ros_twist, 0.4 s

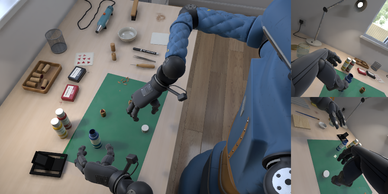R 492 15 119, 0 -1 -100, 84 54 -1, 50, tips 17 13 124, 27 81 125, 6 80 124, -13 40 67. L 601 205 160, 40 -79 -46, -90 -43 -4, 60, tips 17 -9 123, 27 -85 125, 6 -85 125, -13 -40 67. Camera 369 458 863, 15 -56 -81, -97 -25 -1

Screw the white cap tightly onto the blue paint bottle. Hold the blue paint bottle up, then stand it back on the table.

right_twist: {linear: {x: -0.005, y: 0.013, z: -0.120}, angular: {x: 0.00, y: 0.00, z: 0.17}}
right_gripper: {position: 0.051}
right_thumb: {thumb_x: 0.000, thumb_y: 0.000, thumb_z: 0.000}
right_index: {index_x: 0.000, index_y: 0.000, index_z: 0.000}
right_middle: {middle_x: 0.000, middle_y: 0.000, middle_z: 0.000}
right_ring: {ring_x: 0.000, ring_y: 0.000, ring_z: 0.000}
left_twist: {linear: {x: 0.034, y: -0.025, z: -0.114}, angular: {x: -0.39, y: -0.10, z: 0.14}}
left_gripper: {position: 0.060}
left_thumb: {thumb_x: 0.000, thumb_y: 0.000, thumb_z: 0.000}
left_index: {index_x: 0.000, index_y: 0.000, index_z: 0.000}
left_middle: {middle_x: 0.000, middle_y: 0.000, middle_z: 0.000}
left_ring: {ring_x: 0.000, ring_y: 0.000, ring_z: 0.000}
